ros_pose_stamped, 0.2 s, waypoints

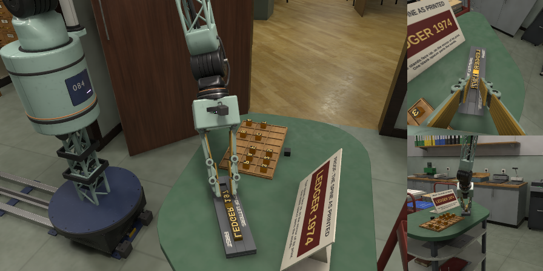R 846 -282 52, 29 -51 -81, -87 -50 0, 30. Camera 1049 -858 647, -33 75 -57, 93 37 -6
pose: {position: {x: 0.8465, y: -0.2820, z: 0.0524}, orientation: {x: 0.824, y: -0.476, z: 0.266, w: 0.154}}
gripper: {position: 0.0299}

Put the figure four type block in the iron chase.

pose: {position: {x: 0.8465, y: -0.2798, z: 0.0664}, orientation: {x: 0.824, y: -0.480, z: 0.261, w: 0.150}}
